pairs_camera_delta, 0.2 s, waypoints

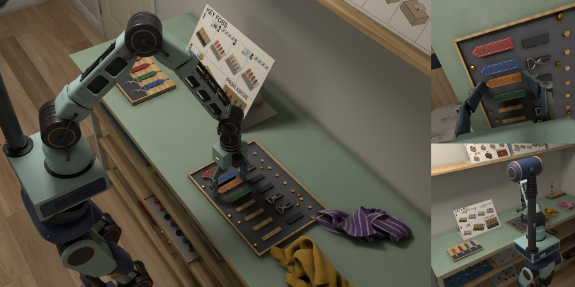R 44 129 1719, 0 69 72, 82 -42 40, 99. Base. Camera 2211, 0 -69 -72

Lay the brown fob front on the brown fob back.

position x=+0 y=+0 z=+0 grip=-13
